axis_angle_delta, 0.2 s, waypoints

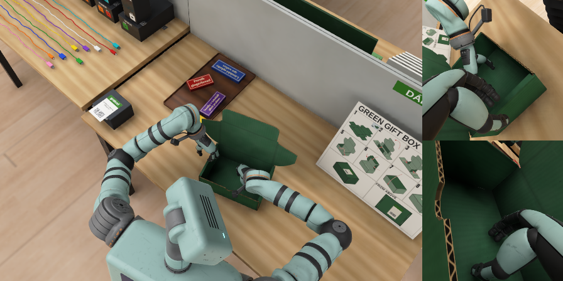R 499 16 15, 0 0 -100, 73 69 0, 48, tips 12 9 105, 18 70 105, 3 69 105. L 479 161 111, -1 14 -99, -5 99 14, 23, tips 13 -21 105, 18 -57 105, 3 -58 105. Base. Camera -116 -202 1356, 45 26 -85, 48 -88 -1

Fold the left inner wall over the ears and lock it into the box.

right position: 0.0 -0.1 -1.0; rotation: -0.75 -0.12 0.65 0.3; gripper: 5.0; thumb: 0.1 0.0 0.0; index: 0.0 0.1 0.0; middle: 0.0 0.1 0.0
left position: 0.2 0.0 -0.3; rotation: -0.82 0.57 -0.02 0.2; gripper: 2.4; thumb: 0.0 0.0 0.0; index: 0.0 0.0 0.0; middle: 0.0 0.0 0.0
base: 0.0 -0.1 0.0
